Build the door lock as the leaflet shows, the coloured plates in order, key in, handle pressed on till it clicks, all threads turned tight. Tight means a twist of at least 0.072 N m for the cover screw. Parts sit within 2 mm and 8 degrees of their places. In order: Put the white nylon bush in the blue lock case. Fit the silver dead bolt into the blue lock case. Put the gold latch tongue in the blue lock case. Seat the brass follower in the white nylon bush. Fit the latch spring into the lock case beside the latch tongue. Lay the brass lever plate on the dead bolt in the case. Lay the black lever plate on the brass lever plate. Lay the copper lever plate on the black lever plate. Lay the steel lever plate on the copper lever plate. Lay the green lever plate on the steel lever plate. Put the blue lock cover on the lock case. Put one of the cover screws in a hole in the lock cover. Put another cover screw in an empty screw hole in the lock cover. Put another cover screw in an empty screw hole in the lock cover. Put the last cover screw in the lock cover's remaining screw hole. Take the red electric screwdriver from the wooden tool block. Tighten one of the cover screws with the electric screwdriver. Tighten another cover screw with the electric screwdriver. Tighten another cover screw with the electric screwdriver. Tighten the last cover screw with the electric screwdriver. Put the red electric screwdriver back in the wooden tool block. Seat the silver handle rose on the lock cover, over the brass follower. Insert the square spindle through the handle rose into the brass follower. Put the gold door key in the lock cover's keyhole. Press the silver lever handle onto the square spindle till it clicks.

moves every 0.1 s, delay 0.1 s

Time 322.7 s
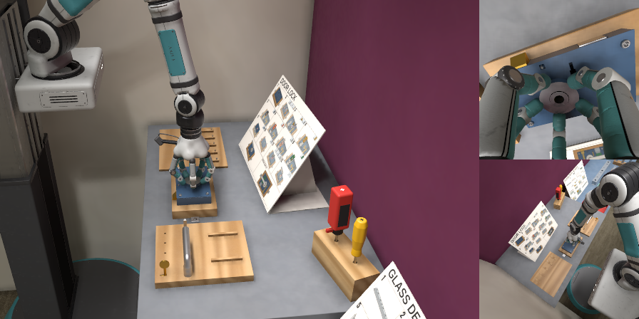C532 R471711563501600500591500541044t500470646i529491646m518524646r482525646l472491646e439551571

Rt500508497r508490494l510503496
hold
R499499500
hold
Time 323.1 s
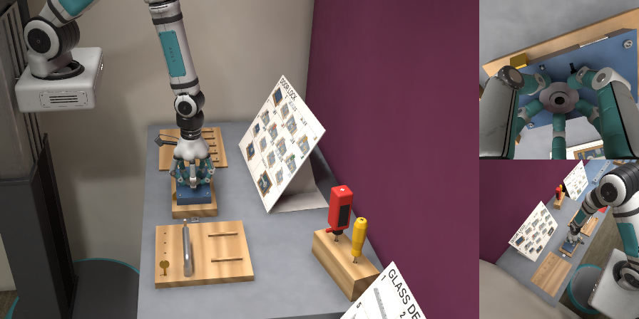C532 R471711563501600500591500541044t500470646i529491646m518524646r482524646l472491646e439552571

Rt500506498i492502497m495493497r506494497l507502498
Rt500501499i498501499m499498499r501499499l502501499
Rt500499500i501500500m500501500r500501500l499500500
Rm500501500
Rt500499500m500501500r500501500
Ri501500500r500501500l499500500
Rt500497500i503499500m502502500r498502500l497499500
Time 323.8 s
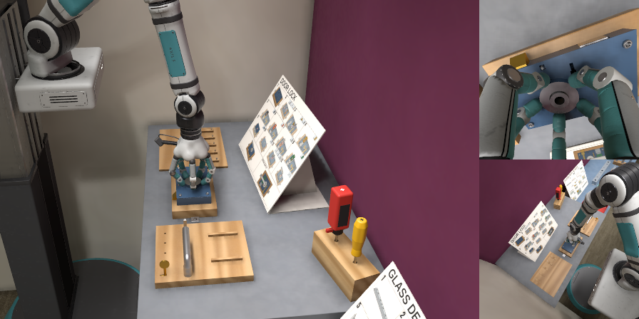C532 R471711563501600500591500541048t500468646i530490646m519526646r481526646l470490646e439552571

hold
Rm501501500r499501500
hold
R499497500
R499491500
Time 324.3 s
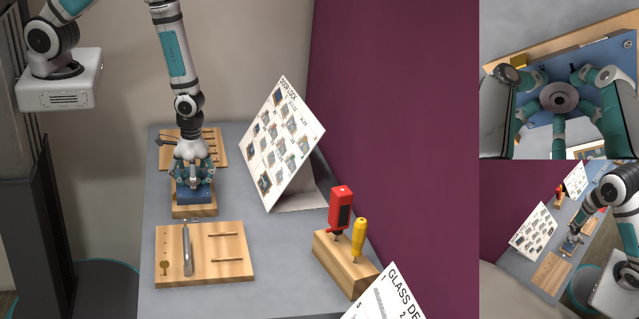C532 R471711563501600500591500541053t500465646i533489646m520527646r480528646l467489646e439552571

R499486500m500501500
R499485500m501501500r500501500l499500500
R499488500t500499500i501500500m501502500r499501500
R499493500
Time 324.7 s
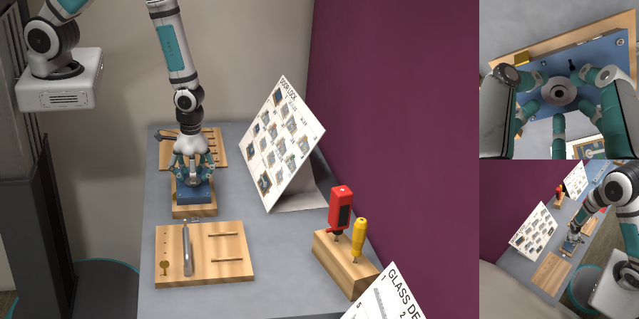C532 R471707563501600500591499541053t500465646i533489646m520528646r480528646l467489646e436548572

hold
R500499499
hold
R499499495501501499500t500502500i498500500m499498500r501499500l502500500
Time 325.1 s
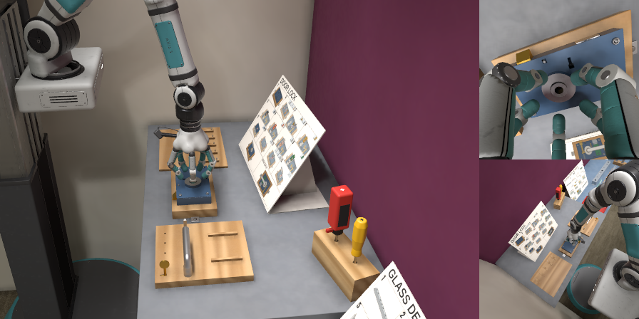C532 R471705563500600500591500541056t500464646i534489646m521529646r479529646l467489646e435547572

R499500481501503500500t500505500i495501500m497496500r503496500l505501500
R499500465500506500500t500509500i492502500m495493500r505494500l508502500
R499500453500509500500t500510500i490503500m494491500r506492500l510503500
R498500446500511500500t500511500i489504500m493491500r507491500l511504500
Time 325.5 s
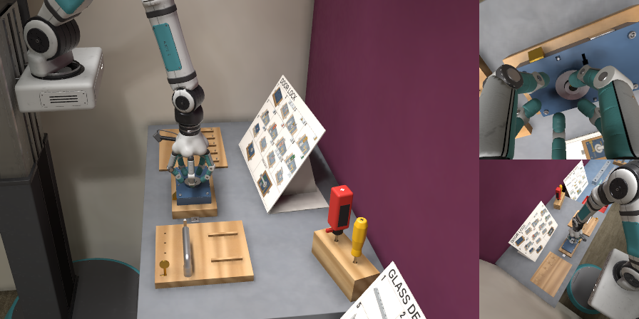C532 R471705555501600500593499537047t500469646i530490646m519526646r481526646l471490646e434548567

R498500444500512500500i490503500m494492500r506491500l509503500
R498500446499511501500t500504498i494502497m496495497r504495497l506502497
R499500450499510501500t500500501i499500500m499499500r501500500l501500500
R499502457499508500500t500502501i498501501m499498501r501499501l501501501
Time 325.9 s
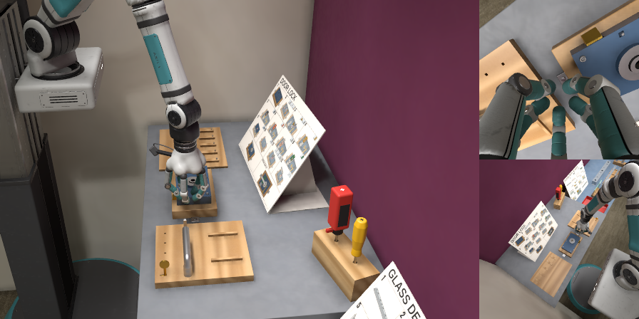C532 R470705532500600501598499522024t500480646i519494646m512516646r488516646l481494646e431551554

R498507469500505500500t500503498i495502498m497496498r503496498l505502498
R499509480499503500500t500501499i501500500m500500501r499500500l499500500
R499505491t500501500i500500501m500500501r500499500l500500501
Rt500506498i492503496m495493496r505493497l508502496
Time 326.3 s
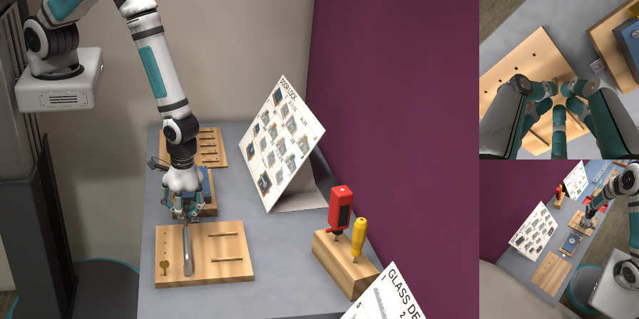C532 R470708518500600501599500513019t500482645i516495645m510514645r490514645l484495645e431556546

Rt500514493i480507488m487483487r512484489l520506488
Rt500499501i501500501m501501500r499501501l499500501
Rr496506504
Ri508498504
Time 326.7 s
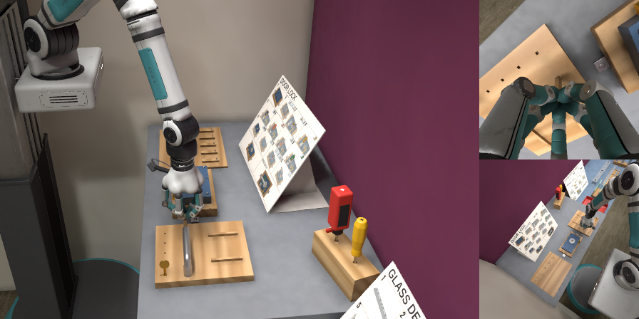C532 R470708517500600500599500513007t500487643i509497642m506509642r493509642l491496642e431556546

Rm502503502
hold
hold
R498507500
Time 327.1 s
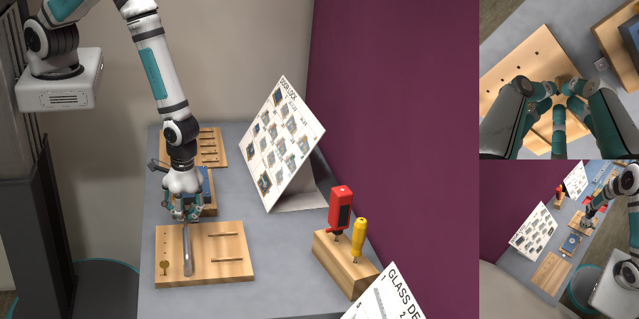C532 R470708517500600500599500513020t500482646i517495646m511515646r490514646l483495647e431556546

R498513500501501500500
R499514500
R500510499
R498506500
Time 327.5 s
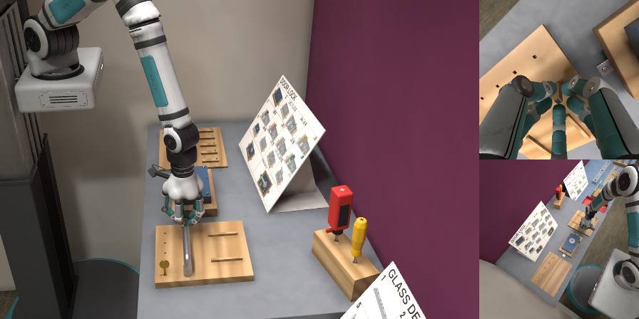C532 R470713517500600501599500512020t500482646i517495646m511515646r490515646l483495647e433559544

hold
hold
hold
Rt500501500i499500500m499499500r501499500l502500500
Rt500505500i496501500m497496500r503496500l505501500
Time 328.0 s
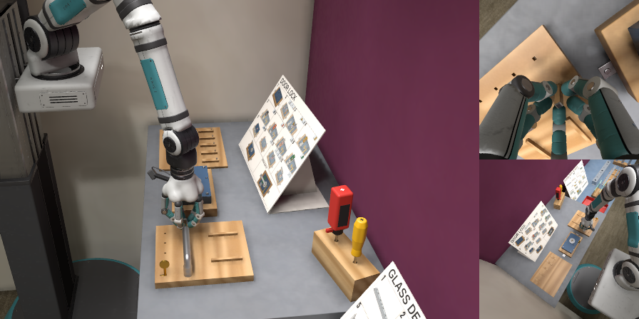C532 R469714517500600501599500512020t500482646i517495646m511515646r490515646l483495647e433560544

hold
Rt500505500i495501500m497496500r503496500l505502500
Rt500505500i495502500m497496500r503496500l505502500
Rt500505500i495502500m497496500r503496500l505502500
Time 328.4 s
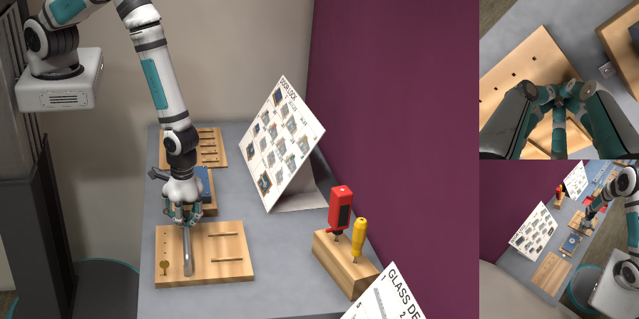C532 R469714517500600501599500512010t500487647i513496647m508511647r492511647l488496647e433560544

Rt500505500i495502500m497495500r503495500l507502501
Rt500500499i494502499m499499499r501499499l504501500
Rt500506496i492502495m494492494r505492494l509503493
Rt500514491i481506487m488483486r512483486l520507484
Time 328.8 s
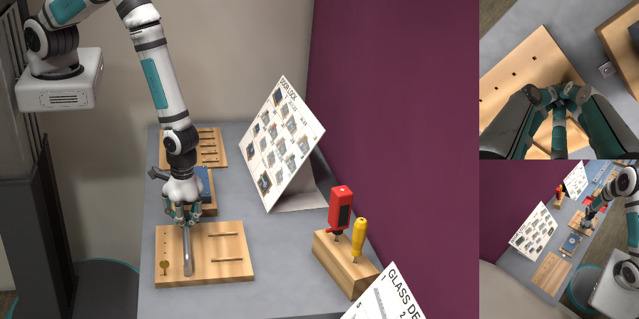C532 R469714517500600501599500512008t500489647i511497648m507510648r493510648l490497650e433560544

Rt500521486i473509478m482475478r517476478l529510475
Rt500521486i472509477m482475477r518475477l530511475
Rl529510476
Ri473509478r517476478
R499498500
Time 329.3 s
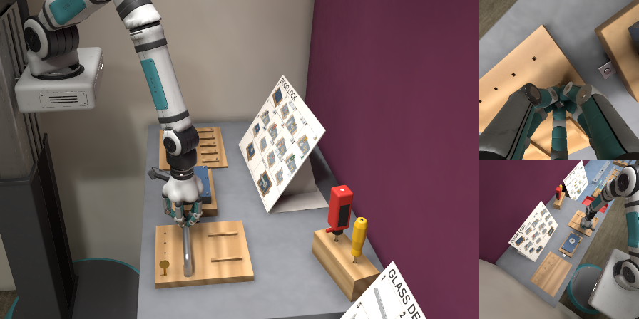C532 R469715517500600501599500512004t500491646i509497646m506509647r494509646l491497647e433560544

R499496500
R499493501
R499488501
R499483501
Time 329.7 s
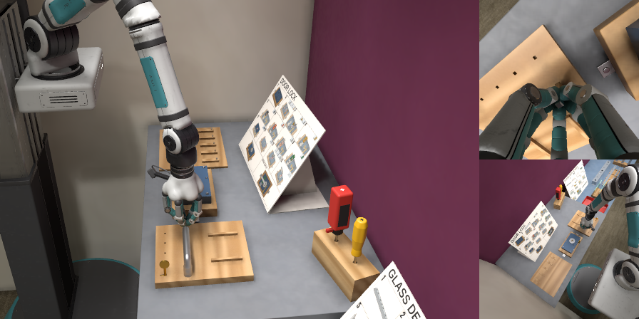C532 R469713517500600501599500512004t500491646i509497646m506509647r494509646l491497647e433559544

R499474502
R500468507
R499469523
R500475539
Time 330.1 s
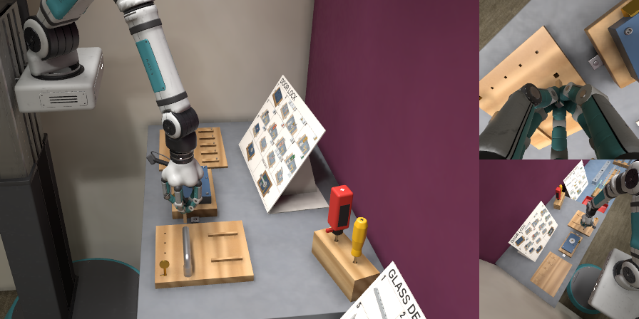C532 R470702519500600501599500512004t500491646i509497646m506509647r494509646l491497647e429552548

R499483549
R499490553
R499494553
R500494552
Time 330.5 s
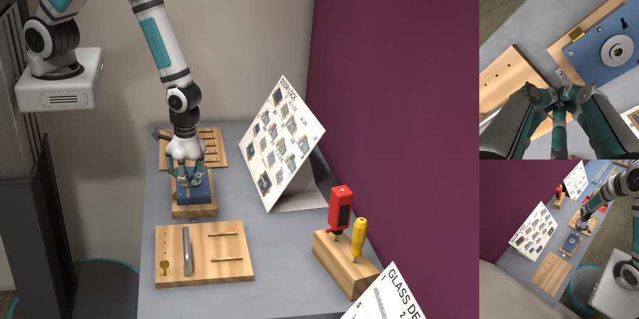C532 R470696540500600500599500512004t500491646i509497646m506509647r494509646l491497647e427544560

R500495548
R499498542m484475477r517476479l530510475
R499504531
R499509520
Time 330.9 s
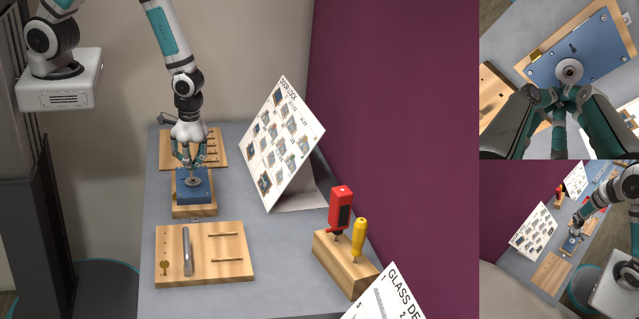C532 R471695559500600500599500512004t500491646i509497646m506509647r494509646l491497647e427541571

R499507509
R499502502
hold
hold
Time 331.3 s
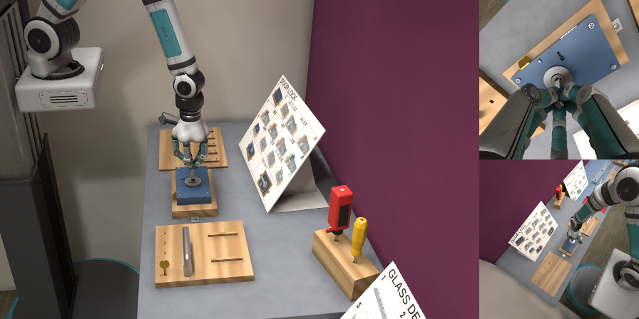C532 R471697563500600501599500512004t500491646i509497646m506509647r494508646l491497647e429542574

hold
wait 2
R500500499
hold
hold
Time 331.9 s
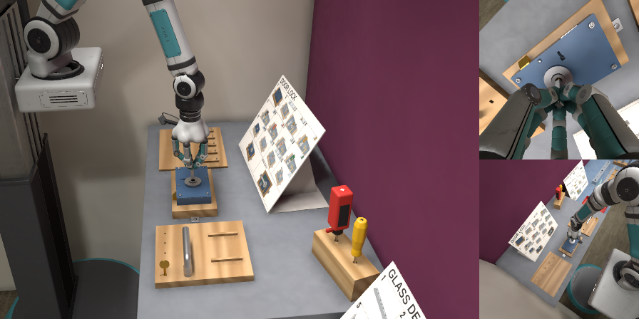C532 R471697563500600501599500512004t500491646i509497646m506509647r494508646l491497647e429542573

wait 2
R499500499501500499500
R500502499
R499504499
R499505499
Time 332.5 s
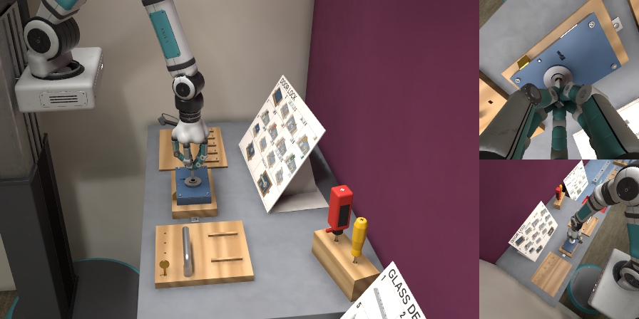C532 R471698563501600502599499512004t500491646i509497646m506509647r494508646l491497647e430542573

R499505499
R499504500m484475478r516476479l530511474
R499504500
R499505500
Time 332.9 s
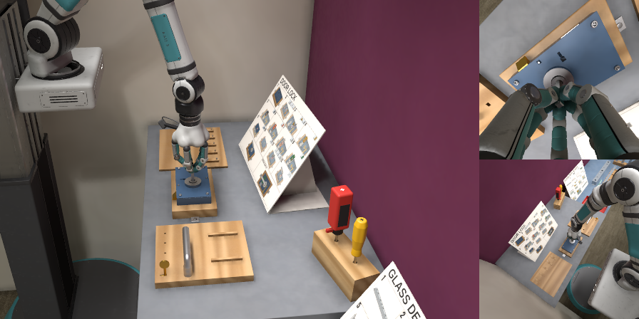C532 R471700563501600502599499512004t500491646i509497646m506509647r494508646l491497647e432544572

R499505500
R500505500
R500505499
R499505499
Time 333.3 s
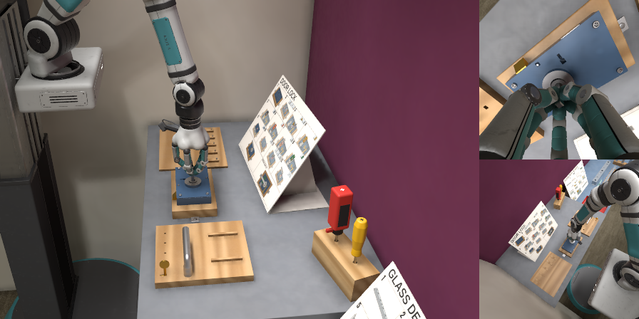C532 R471703563501600502599499512004t500491646i509497646m506509647r494508646l491497647e433546572

R498505500
R499505500
R499505500
R499505500
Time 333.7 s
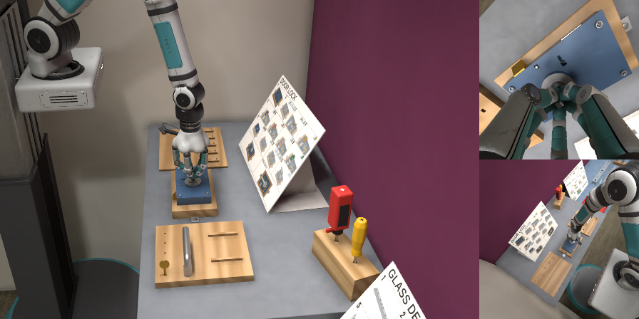C532 R471705563501600502599499512004t500491646i509497646m506509647r494508646l491497647e435547571

R499504500
R499503500
hold
hold
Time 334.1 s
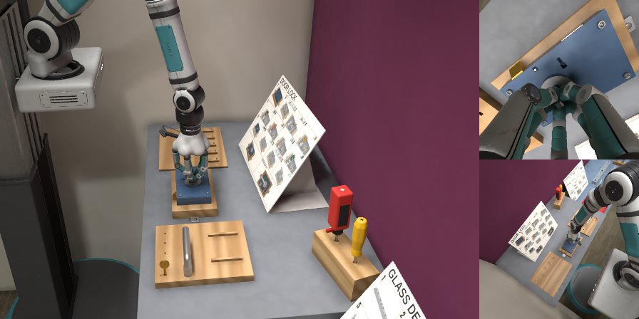C532 R471707563501600502599499512004t500491646i509497646m506509647r494508646l491497647e437549571

R499500499t500516490i479508484m488480484r512481486l524509482
Rt500505497i492503496m496493496r504493496l509503495
Rt500499500i501500500m500501500r500501500l499500500
hold
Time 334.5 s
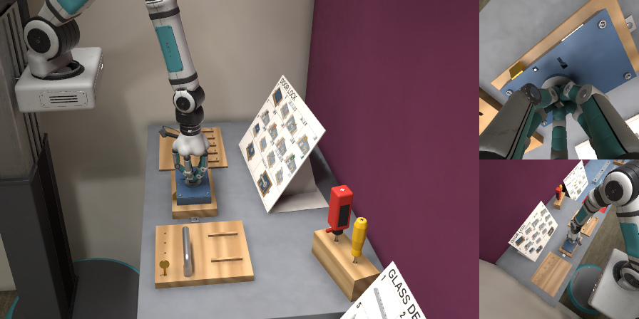C532 R471707563501600502599499512005t500491646i510497647m506509647r494509647l491497647e437549571

Ri500500499m500500499r500500499l500500499
Rt500499499i500500499m500500499r500500499l500500499
Rt500497499i502499499m501501499r499501499l498499499
Rt500494499i505498499m502503499r497503499l493498499
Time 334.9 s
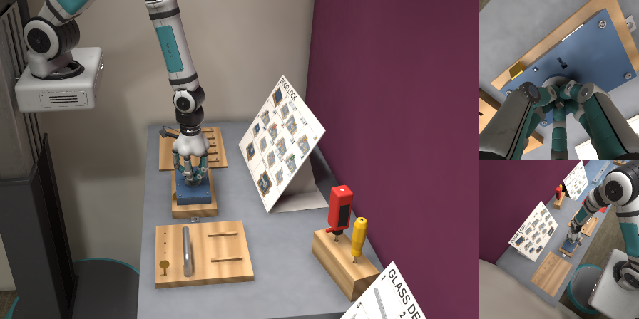C532 R471707563501600502599499512009t500489646i512496647m507511647r493511647l489497647e437549571

Rt500494501i506498500m502503500l495498500
Rt500497501i504499500r498502500l496499500
R499498500i501500501
R499492500
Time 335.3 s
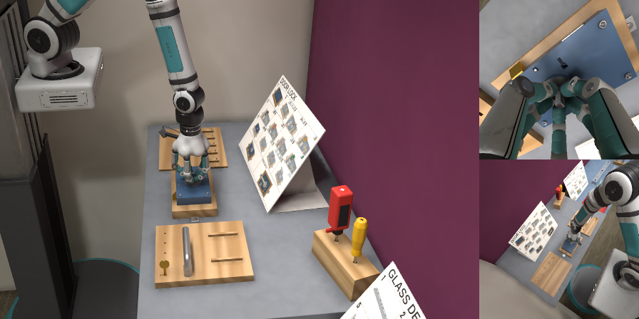C532 R471708563501600502599499512017t500483646i517495646m509513646r490513646l484495647e437549571

R499486500
R499484500
R499487500
R499492500
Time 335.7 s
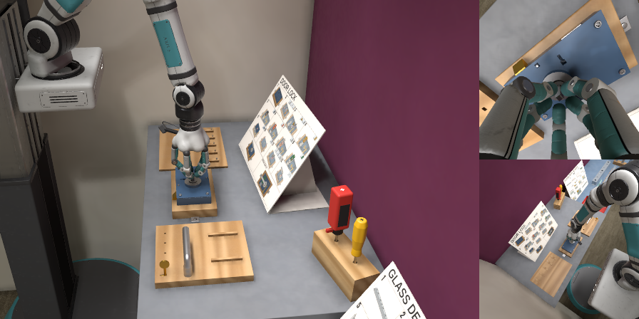C532 R471703563501600502599499512017t500483647i516495647m509514647r490513646l483495647e434546572

hold
hold
hold
Rt500496501i505498502m503503501r498503502l495498502
Rt500479506i529490507m513517506r487518506l475492507
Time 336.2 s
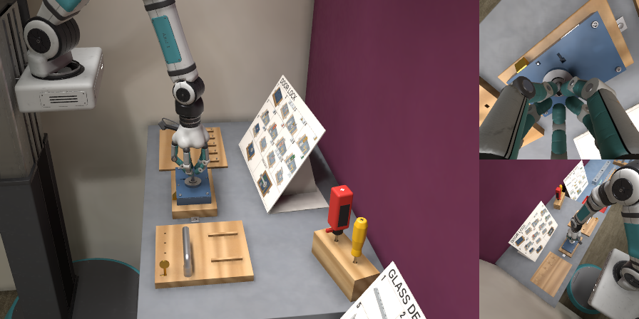C532 R471701563501600502599499512017t500483647i516495647m509514647r490513646l483495647e432545572

Rt500455507i556482504m528538507r472538507l437479502
Rt500439500i583473485m533545502r467545502l420474487
Rt500452495i568478478m531542494r469542495l434479480
Rt500470492m520527492r480527492l461487479
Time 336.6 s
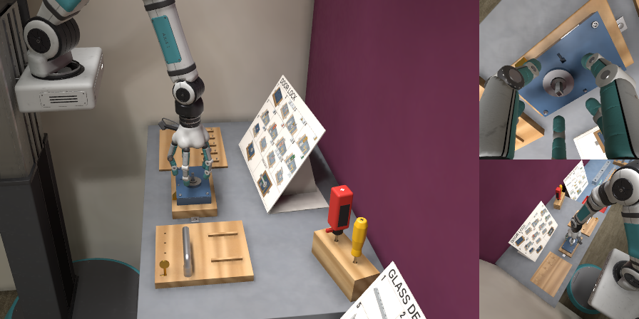C532 R471701563501600502599499512100t500440654i569478653m533546654r467546654l429477652e432545572

Ri515495488l483494488
Rt500495498i507498494r496506497l491497492
Ri507498494
hold
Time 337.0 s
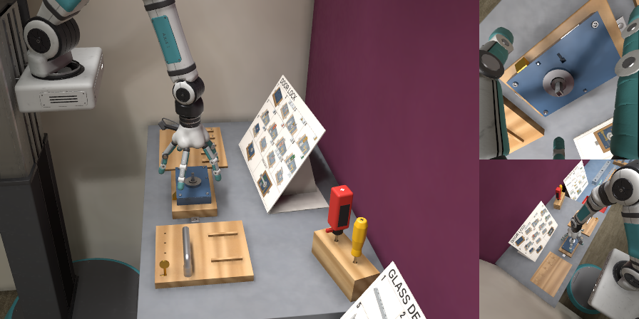C532 R471701563501600502599499512158t500410646i607465635m553572647r447572647l390464632e432545572

hold
R499499493500503500500t500505500m498498500r502498500
R498499486500505500500t500509500m496495500r504495500
R497500480500507500500t500511500m495493500r505493500
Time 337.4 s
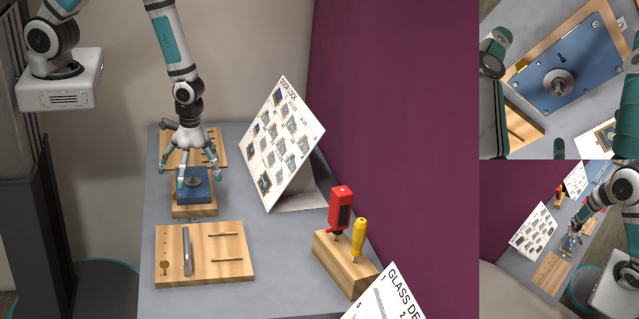C532 R471701562501600502599499510158t500411646i612464630m553572647r448572647l388464629e432545572

R497500478500508500500t500511500m494492500r506492500
R497499477500509500500t500508500m494492500r506491500
R497499478500510500500t500506500m494491500r506491500
R497499479499510500500t500504500m494491500r506491500
